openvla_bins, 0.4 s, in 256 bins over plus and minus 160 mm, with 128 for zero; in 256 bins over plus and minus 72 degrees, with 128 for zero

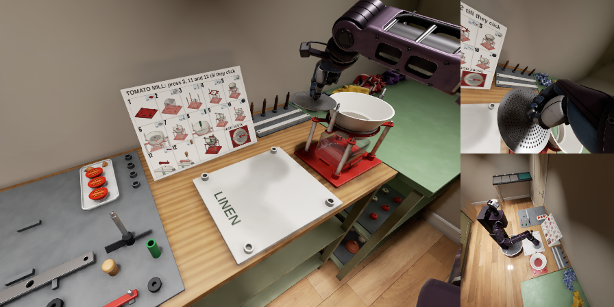R 224 -155 547, -2 73 68, 21 -66 72, 2, tips 12 32 104, 20 49 106, 4 44 105, -9 36 47, -18 35 42. Base. Head -14 41. Camera 530, 0 -75 -66

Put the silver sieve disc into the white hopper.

193 110 143 129 149 147 0 128 128 128 128 128 128 127 129 129 128 128 128 128 128 128 128 128 128 128 128
